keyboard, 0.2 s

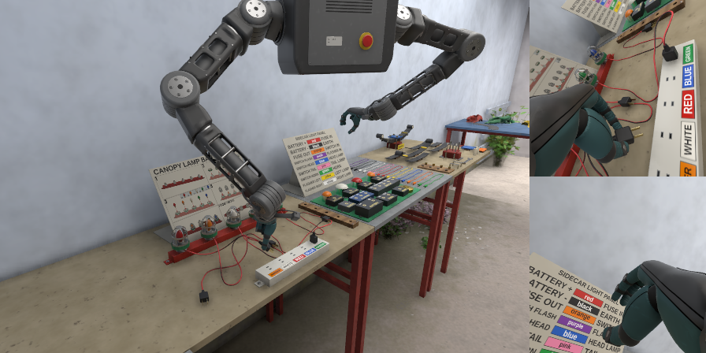R 376 262 1453, -27 82 51, -39 -58 72, 42, tips 15 18 124, 24 75 126, 6 75 125, -10 40 66. L -11 510 853, -18 98 1, -9 -1 -100, 8, tips 15 -31 124, 16 -64 126, 6 -45 64, -10 -42 56. Base. Camera 588, -1 32 95, 100 2 0

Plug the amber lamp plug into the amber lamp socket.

R> x1 L> d2 r2 s12 q9 j10 x8
